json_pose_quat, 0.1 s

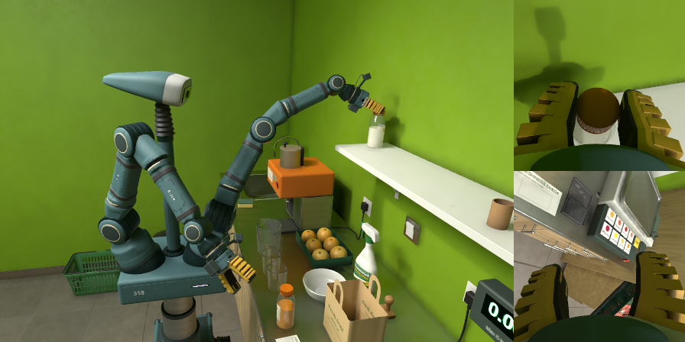R 440 209 1198, 49 58 -65, 50 42 76, 62. L 4 822 1607, 29 85 -43, 95 -32 0, 39. Camera 1217 90 1808, -92 19 -33, 19 98 1
{"right": {"position": [0.440, 0.209, 1.198], "rotation": [0.122, 0.358, 0.834, 0.403], "gripper": 0.062}, "left": {"position": [0.004, 0.822, 1.607], "rotation": [0.308, -0.688, -0.492, -0.435], "gripper": 0.039}}

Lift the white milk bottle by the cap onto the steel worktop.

{"right": {"gripper": 0.061}, "left": {"position": [0.002, 0.822, 1.615], "rotation": [0.309, -0.687, -0.492, -0.436], "gripper": 0.029}}
